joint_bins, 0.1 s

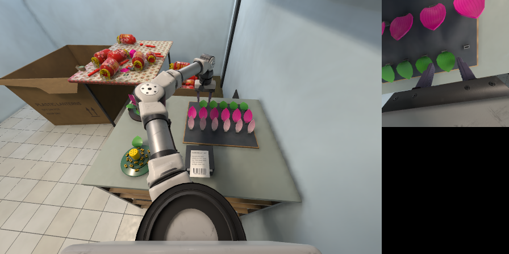R joints -27 99 96 67 79 87 -35, 874 -79 77, 0 -1 -100, 9 100 -1, 55. Torso joints 581. Base. Head 0 50. Camera 247 0 568, 64 0 -77, 0 -100 0

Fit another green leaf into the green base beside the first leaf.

128 128 128 128 128 128 128 127 128 128 128 128 128 128
